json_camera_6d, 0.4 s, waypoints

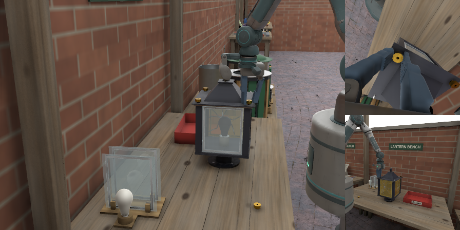R 284 -54 1476, 1 95 30, -100 0 1, 22. Base. Camera 684, -1 -96 -29
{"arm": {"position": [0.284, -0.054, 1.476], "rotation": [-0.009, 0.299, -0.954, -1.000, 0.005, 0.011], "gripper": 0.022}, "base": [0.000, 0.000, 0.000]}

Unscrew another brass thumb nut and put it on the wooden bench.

{"arm": {"position": [0.288, -0.050, 1.465], "rotation": [0.826, 0.165, -0.540, -0.564, 0.241, -0.790], "gripper": 0.019}, "base": [0.000, 0.000, 0.000]}
